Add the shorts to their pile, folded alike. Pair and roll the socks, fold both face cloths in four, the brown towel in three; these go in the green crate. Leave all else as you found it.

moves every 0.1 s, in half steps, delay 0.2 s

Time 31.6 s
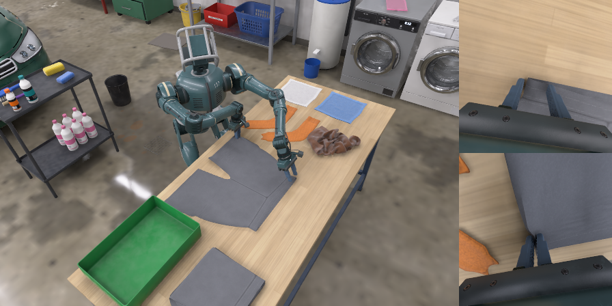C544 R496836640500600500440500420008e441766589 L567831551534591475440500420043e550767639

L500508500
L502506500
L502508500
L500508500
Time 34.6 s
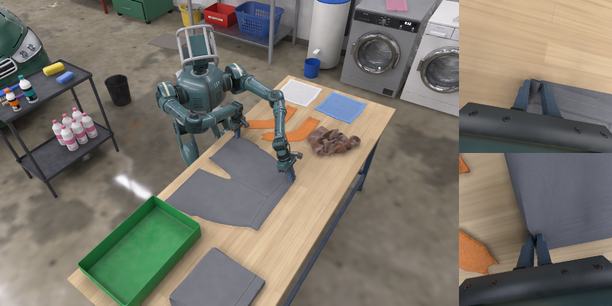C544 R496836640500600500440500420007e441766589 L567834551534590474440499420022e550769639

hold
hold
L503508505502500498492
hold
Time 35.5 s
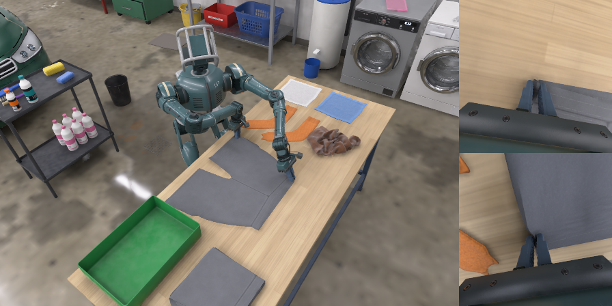C544 R496836640500600500440500420007e441766589 L567834551534590473440499420011e550769639

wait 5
R500494500 L503506503
R498482498 L503502503
R497470495500500500495 L504498501502498498500
R495464495 L502494500
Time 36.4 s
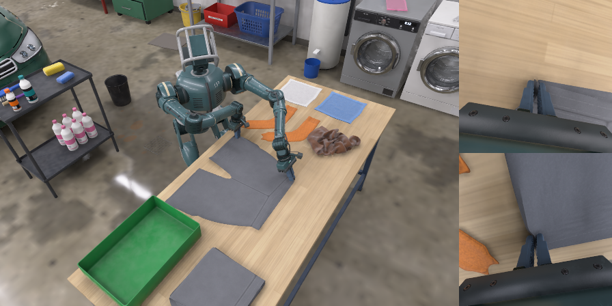C544 R496835640500600500440500420006e441766589 L567834551534590473440499420009e550769639

R495462493 L500488500
R495460493 L500486500
R494456490 L498486498498500498500
R490454488 L498486498
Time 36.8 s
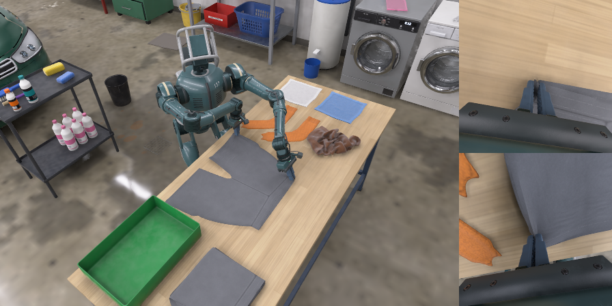C544 R495828638500600500440500420003e439762588 L567832551534590475440500420009e550768639

R488452487 L498484498
R489450485 L499484496
R489450483 L497484495500500498500
R488450481 L497484497
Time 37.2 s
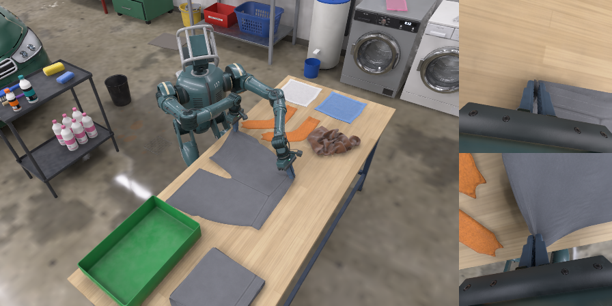C544 R493818636500600500440500420003e436757587 L566829551535590474440500420009e550766639

R486450479 L497484497498498498500
R484452478 L495484495
R481452475 L495484495498500498500
R479452473 L495484495
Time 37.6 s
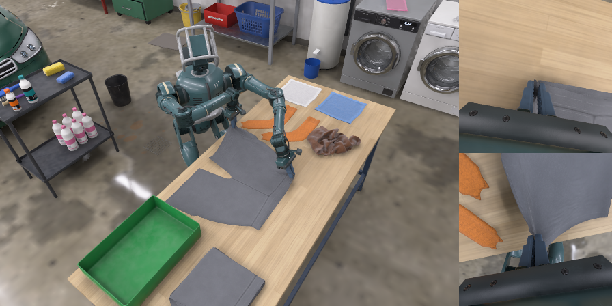C544 R490806631500600500440500420003e429751585 L565825550537589474441501419009e549765638

R478452471 L495486495498500498500
R478454469 L495486495498500498500
R478456469 L495486495
R476458468 L493486492498500498500
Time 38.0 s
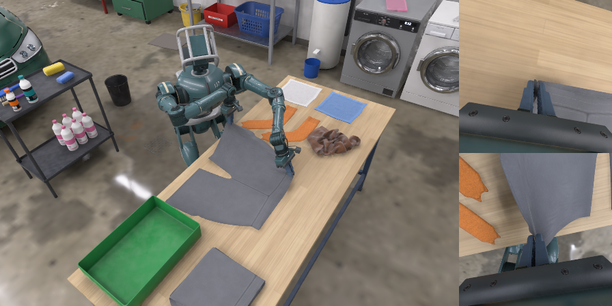C544 R486797626500600500440500420003e424748583 L564822549538589473441501419009e549763638

R476462468 L493488492
R476464468 L495488495
R478466469e468484497 L495488495498500500500
R478468469e465472503 L495490495498500498500
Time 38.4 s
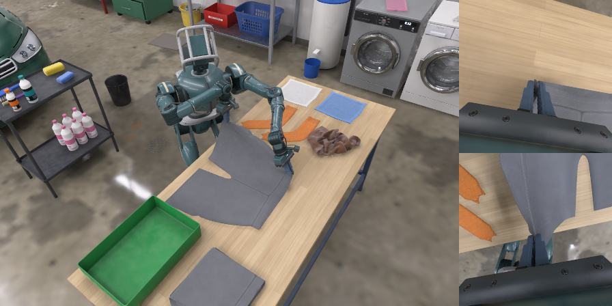C544 R481788619500600500440500420003e417745581 L563819548539588473441501420009e547762637

R480472471e464468504 L495492495
R479474473e471478504 L495492495
R482478478e477490501 L495494495498500500500
R486482481 L497496495
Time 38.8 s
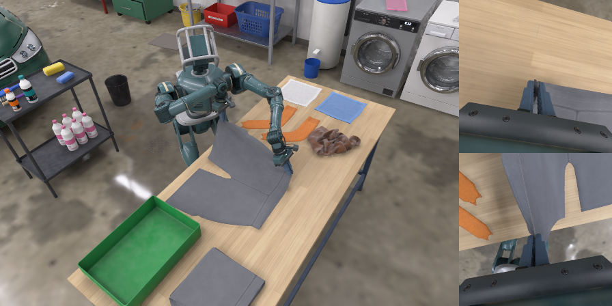C544 R477781612500600500440500420003e409740581 L562817547540587472441501419009e546761636

R490490488
hold
hold
hold
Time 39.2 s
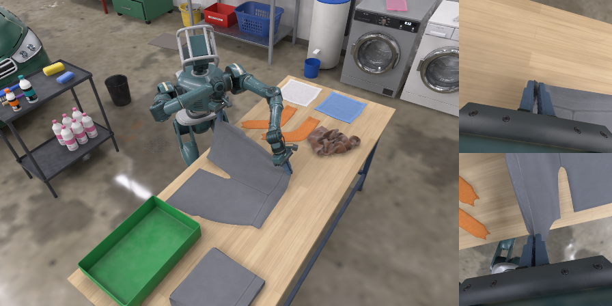C544 R474777608500600500440500420003e405739581 L561816546540587471441501419009e546761636

L500500500
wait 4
R500498500 B501498500
B504493500
B508487500
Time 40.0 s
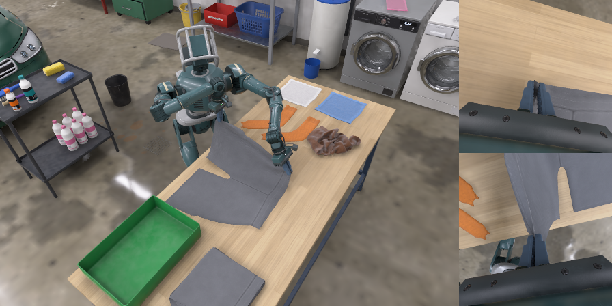C544 R474777608500600500440500420003e405739581 L561816546540587471441501419009e546761636

R498500500502500500500 B511482500
B513478500
B515474500
B518470500
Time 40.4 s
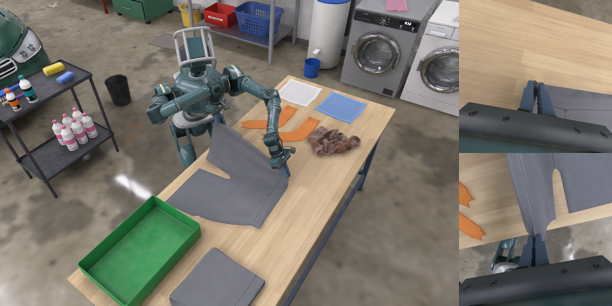C544 R469777601500600500440500420003e400739574 L556816539540587471441501419009e541761629

B520466500
R498500498 B521465500
B521464500
B522464499
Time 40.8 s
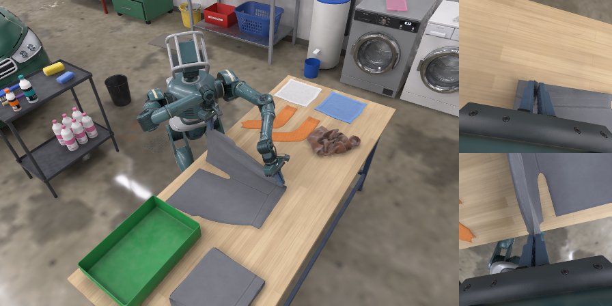C544 R461777589500600500440500420003e393739565 L548816527540587471441501419009e534761619

B522464499
B521465500
B519467500
B518470500
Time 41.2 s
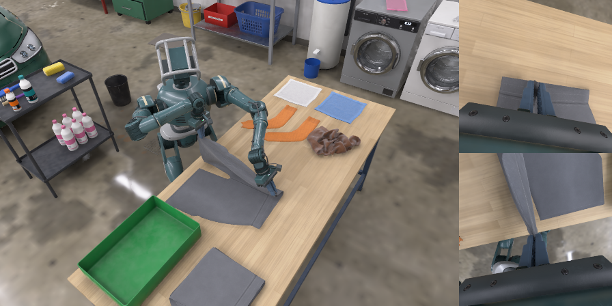C544 R450777574500600500440500420003e382739550 L537816512540587471441501420009e523761604

B516473500
B514477500
B511482500
B508486500
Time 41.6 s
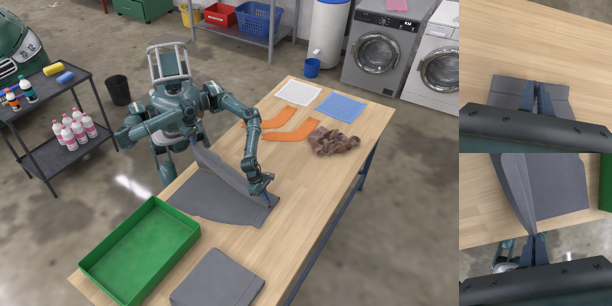C544 R440777561500600501440500420003e372739535 L528816499540587471441501420009e513761589

B505492500
hold
hold
hold
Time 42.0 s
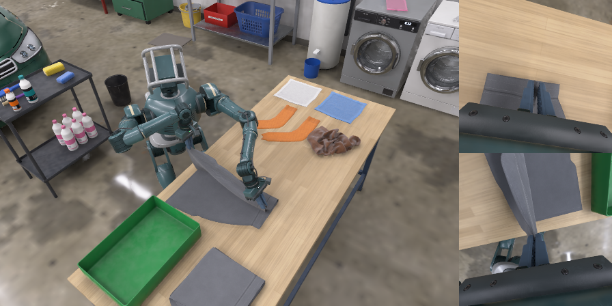C544 R438777557500600501440501420003e369739531 L525816495540587471441501420009e510761585

hold
hold
hold
R500500500
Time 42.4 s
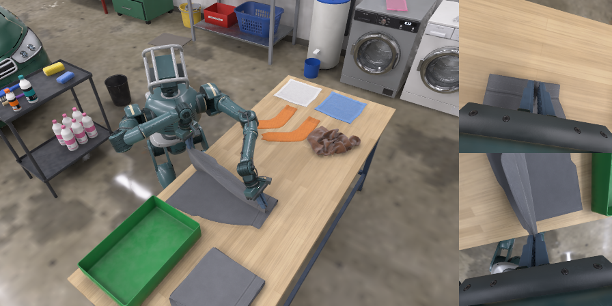C544 R438777557500600500440500420003e369739531 L525816495540587471441501420009e510761586

hold
hold
hold
hold
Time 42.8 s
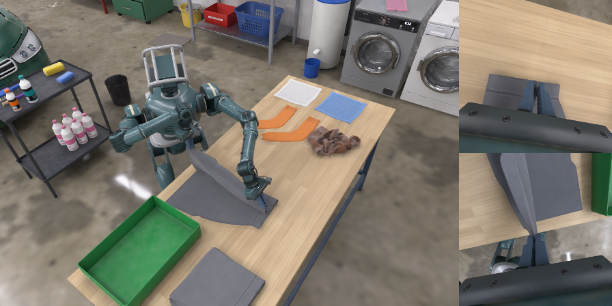C544 R438777557500600500440500420003e369739531 L525816495540587471441501420009e510761585

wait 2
R495502495 L498500500
R490506490 L498500498
R489508485 L497502495
R487508485
R487510483 L497502497
R485512483 L497502495
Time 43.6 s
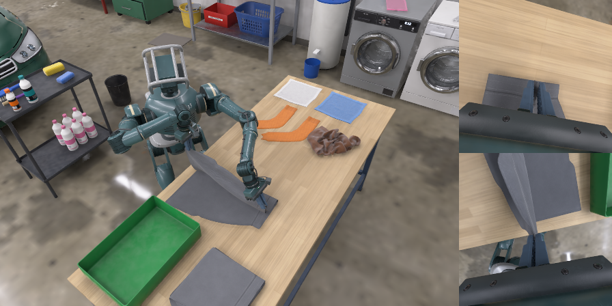C544 R436778555500600501440500420003e367740530 L525816495540587471441501420009e509761585

R484514480 L495504495
R484516478 L495504495
R484518478 L495504495
R482520478 L497504495
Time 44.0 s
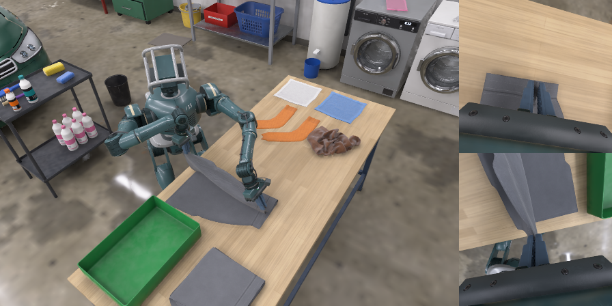C544 R433781551500600501440500420003e363743529 L524817494540587471441501420009e508762584

R480522477 L497504495498500500500
R480522477 L495506493
R482524478 L495508493
R481526475 L493506492
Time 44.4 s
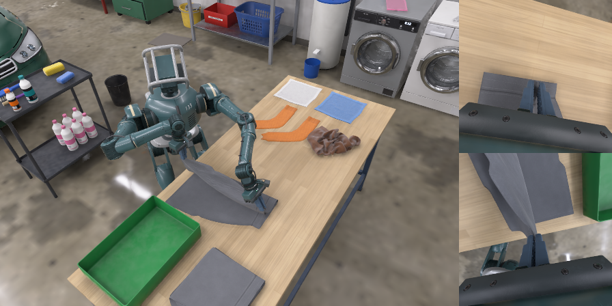C544 R430785546500600501440500420003e358746528 L523817493540587471441500420009e507763583

R481528475 L493506494
R481530475 L495508495
R481532473498500502500 L495508493
R481534475e473512500 L495508493
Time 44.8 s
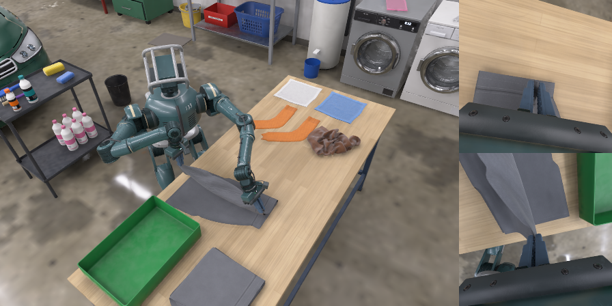C544 R426791541500600501440501420003e353751527 L522819491540587471441500420009e505764582

R479536475 L493508492
R479538473 L493510492
R481540475 L496510491
R481544475 L493512492
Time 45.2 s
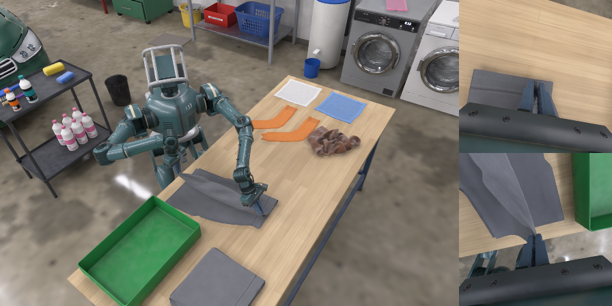C544 R421798536500600500440499420003e347754527 L521821490540587470441500420009e503765581

R482544478 L495512493
R482544478 L495512493
R484542480 L495510493
R486540481 L495510493
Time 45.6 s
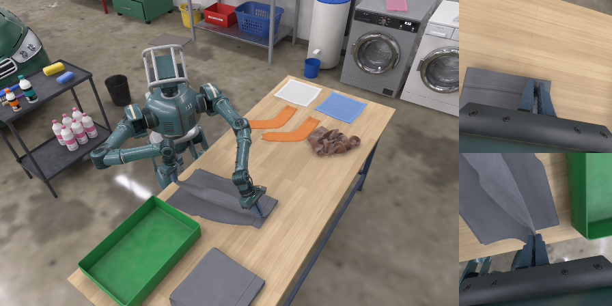C544 R417808531500600500440500420003e343760527 L520823488540587471441500420009e500767579

R489540485 L495510493
R491536486 L495510495
R492534488 L497510495
R492532490 L499510496
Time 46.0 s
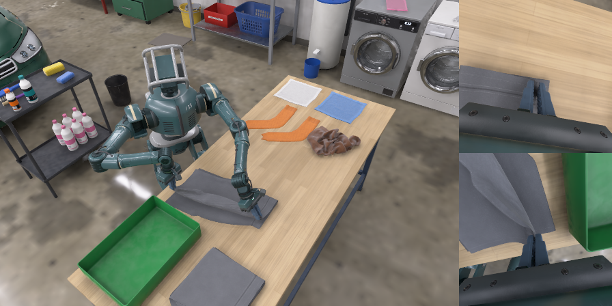C544 R414817527499600500440500420003e339765527 L519826487540587471441500420009e497770577

R492530490 L497510497
R493528492 L497508497
R495526493 L498508498
R495524495 L498508498
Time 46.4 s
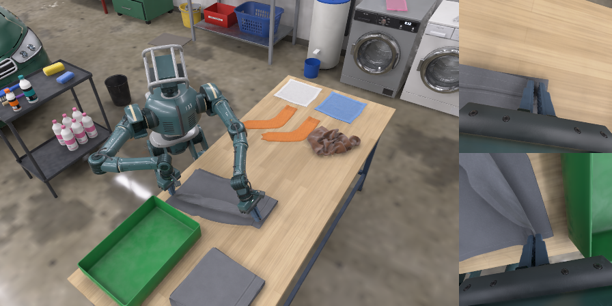C544 R412825524500600500440500420003e337769527 L518828486540587470440500420009e495771576

R497522495 L498508498
R497518495 L498506498
R498510498
hold
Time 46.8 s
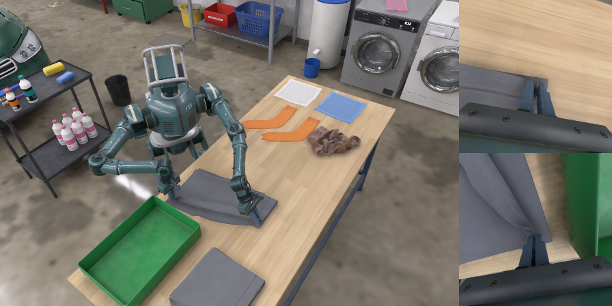C544 R412829523500600500440500420003e337770528 L517829485540587470441500420009e494772576

hold
hold
R503488505 L502498500
R508474512 L503494503
R513464517e509478498 L503490505
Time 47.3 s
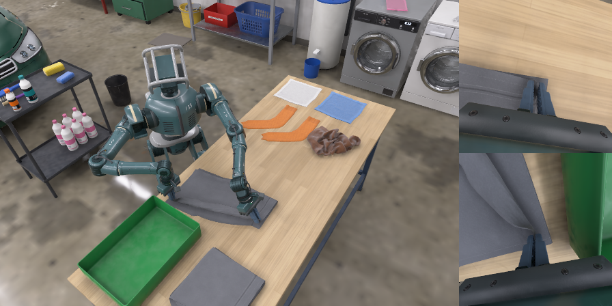C544 R411831523500600500440499420003e336771528 L517830485540587470440500420009e494773576

R514462519 L503490505
R514458521 L505490505
R516454522 L505488505
R519452525 L505488507
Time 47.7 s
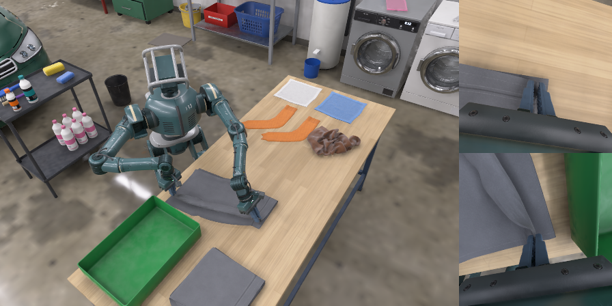C544 R414824526500600499440499420003e338767527 L518828486540587470440500420009e496772577

R520450529 L507488508
R522450531 L507486508
R524448532 L506484510
R525448534 L508484510
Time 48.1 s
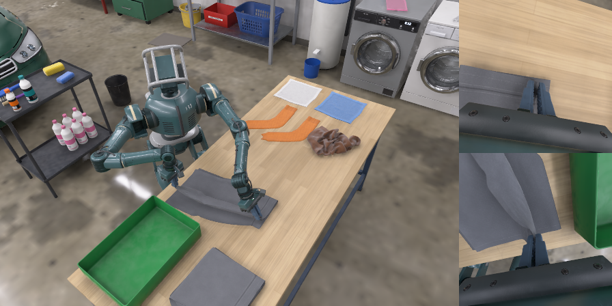C544 R418814531500600500440499420003e343763526 L519826487540587470440500420009e499770578

R525448536 L508486510e516482512
R527450537 L508484510
R529452537 L508482512
R528454539 L506486511
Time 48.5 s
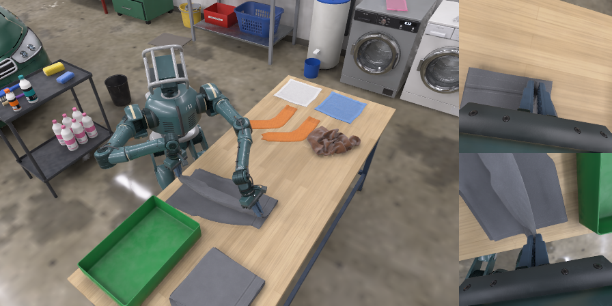C544 R423802539500600499440499420003e349757526 L520823489540587470440500420009e503767580

R528456539e538466506 L508486512
R530456541e537464508 L508484512
R530460541 L510484512
R528462539 L508486512
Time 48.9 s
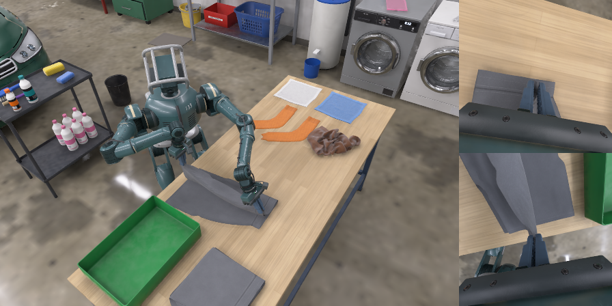C544 R429792547499600499440499420003e358750527 L522819492540587470441500420008e506764582

R527466537 L508486512
R525468536 L506486510
R525472534 L506488510
R524474532 L506490510
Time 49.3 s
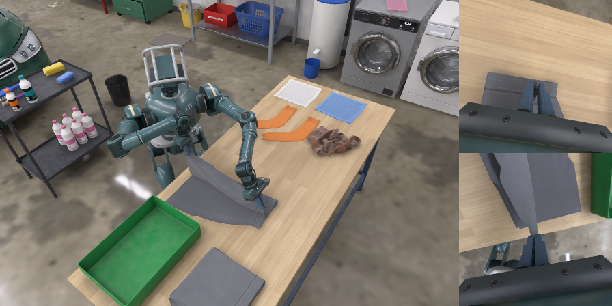C544 R436783556499600499440499420003e369742530 L524816495540587470440500420008e510761585

R522478529 L506490510
R519482527 L504490509
R516484522 L505492507
R510490512
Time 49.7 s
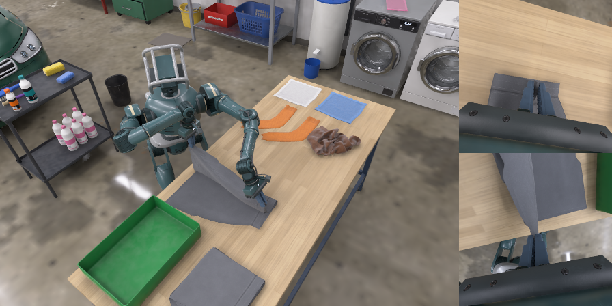C544 R441778562499600499440499420003e374739532 L525814497540587471441500420008e512760587

L502498500
hold
hold
hold
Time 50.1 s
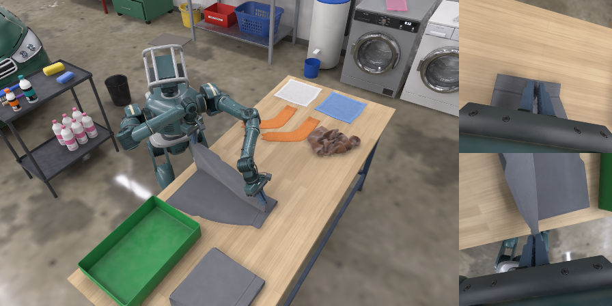C544 R443776565500600499440499420003e377738533 L526813497540587471441500420008e513759588

hold
hold
hold
hold
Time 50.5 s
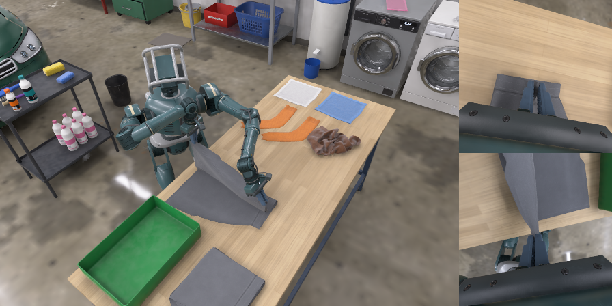C544 R443776565500600500440499420003e377738533 L526812497540587471441500420008e513759588

hold
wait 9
R497504497 L498502500
R493510492 L498504498
R490514488 L497504495
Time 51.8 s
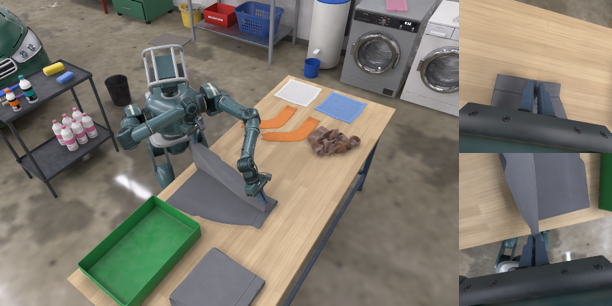C544 R443776565500600500440499420003e377738533 L526813497540587471441500420008e513759588

R489514485 L497504495
R489516483 L495506495
R487520483e479510491 L497506493
R485522483e477512491 L497508493
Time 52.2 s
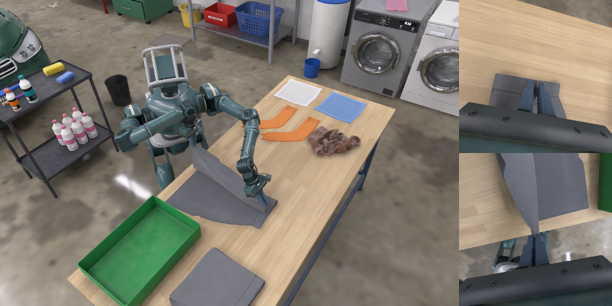C544 R441779562500600500440499420003e374740531 L525814497540587471441500420008e512760587

R486524481e477514491 L495508493498502500500
R486526479 L493508492
R484528478502500500500 L495510493
R482530478 L495510493
